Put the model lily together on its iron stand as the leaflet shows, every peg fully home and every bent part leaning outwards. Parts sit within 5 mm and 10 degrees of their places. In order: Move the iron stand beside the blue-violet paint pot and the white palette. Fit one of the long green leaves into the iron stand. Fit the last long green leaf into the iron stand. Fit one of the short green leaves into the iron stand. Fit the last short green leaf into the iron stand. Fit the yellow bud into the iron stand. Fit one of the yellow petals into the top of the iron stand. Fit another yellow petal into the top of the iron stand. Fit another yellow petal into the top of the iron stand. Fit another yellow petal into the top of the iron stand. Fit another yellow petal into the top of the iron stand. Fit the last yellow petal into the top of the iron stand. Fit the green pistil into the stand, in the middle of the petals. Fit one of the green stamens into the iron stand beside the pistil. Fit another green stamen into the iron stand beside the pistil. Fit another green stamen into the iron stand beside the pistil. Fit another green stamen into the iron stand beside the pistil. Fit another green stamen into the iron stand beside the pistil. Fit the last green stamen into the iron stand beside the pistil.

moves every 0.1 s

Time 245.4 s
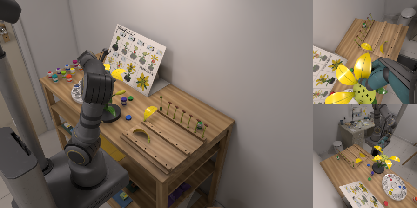C539 R439686532493549587557574463000t514535602i518548604m504546602e448626428

hold
hold
hold
R501501500500499497500
R501502500501499495500
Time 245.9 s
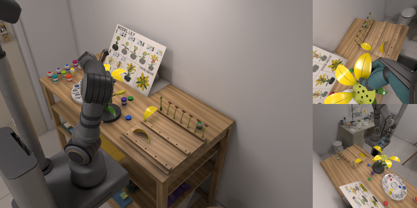C539 R440687532493549587558573463000t514535602i518548604m504546602e448626428

R501503500501498493500
R501503499501498493500
R501504499
R501504499
